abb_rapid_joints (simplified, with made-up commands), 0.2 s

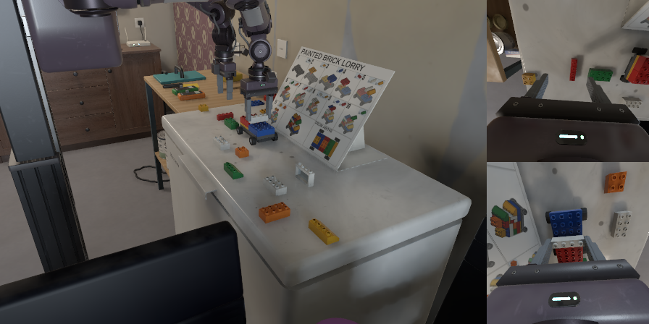R joints 92 10 -115 72 -67 9 64, 538 -47 82, 0 0 -100, -100 2 0, 62. L joints 99 32 -120 88 -65 8 -35, 521 186 96, 0 0 -100, -2 -100 0, 76. Torso joints 813. Base. Camera 6 -997 475, 40 79 -46, 89 -45 0
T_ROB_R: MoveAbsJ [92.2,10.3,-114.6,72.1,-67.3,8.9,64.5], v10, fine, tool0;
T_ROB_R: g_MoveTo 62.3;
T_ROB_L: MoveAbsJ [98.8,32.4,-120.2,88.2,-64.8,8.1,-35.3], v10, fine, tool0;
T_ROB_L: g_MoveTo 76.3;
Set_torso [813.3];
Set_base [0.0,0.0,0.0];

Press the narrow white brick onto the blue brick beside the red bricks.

T_ROB_R: MoveAbsJ [91.9,10.1,-114.8,71.8,-67.1,8.9,64.0], v20, fine, tool0;
T_ROB_R: g_MoveTo 51.3;
Set_base [0.2,0.0,0.0];
